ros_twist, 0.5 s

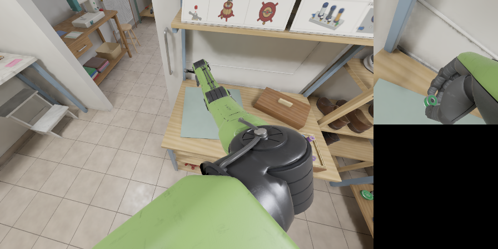R 641 -536 942, 0 0 -100, 63 -78 0, 13, tips 15 32 124, 24 61 125, 7 58 125, -10 42 58. Base. Camera 105 -40 1546, 43 -31 -85, -59 -81 0

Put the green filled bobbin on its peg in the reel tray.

twist: {linear: {x: -0.007, y: 0.032, z: 0.004}, angular: {x: 0.01, y: 0.04, z: 0.02}}
gripper: {position: 0.000}
thumb: {thumb_x: 0.000, thumb_y: 0.000, thumb_z: 0.000}
index: {index_x: 0.000, index_y: 0.000, index_z: 0.000}
middle: {middle_x: 0.000, middle_y: 0.000, middle_z: 0.000}
ring: {ring_x: 0.000, ring_y: 0.000, ring_z: 0.000}
cmd_vel: {linear: {x: 0.000, y: 0.000}, angular: {z: 0.000}}
